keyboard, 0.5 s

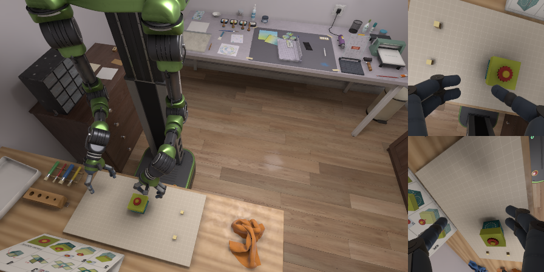R -490 980 440, 7 94 -34, 52 26 82, 101, tips 0 -59 146, 12 59 147, -12 59 147. L -249 991 382, -7 96 -27, -99 -4 10, 46, tips 0 32 129, 12 -31 130, -12 -31 131. Base. Camera 1940, 0 81 59, 100 0 0

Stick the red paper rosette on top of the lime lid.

L> d26 r6 w3 k6 e2 l1
